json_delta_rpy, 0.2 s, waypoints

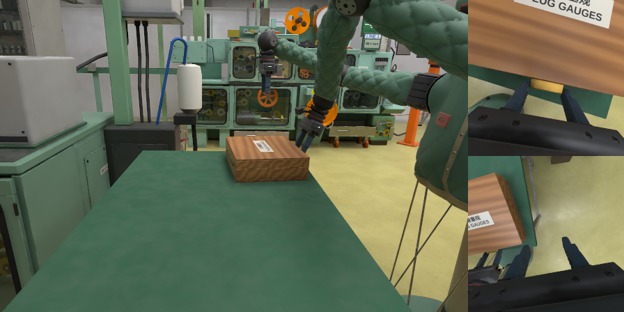R 631 -565 269, 0 0 -100, 9 -100 0, 60. L 520 -303 72, 38 4 -92, 9 -100 0, 59. Base. Camera 838 861 414, -5 -95 -31, -100 4 2

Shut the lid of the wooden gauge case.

{"right": {"position": {"x": 0.1, "y": 0.3, "z": -0.2}}, "left": {"position": {"x": -15.6, "y": -1.4, "z": 35.9}, "rotation": {"roll": -0.1, "pitch": 0.7, "yaw": 0.4}, "grip": 0.78}}
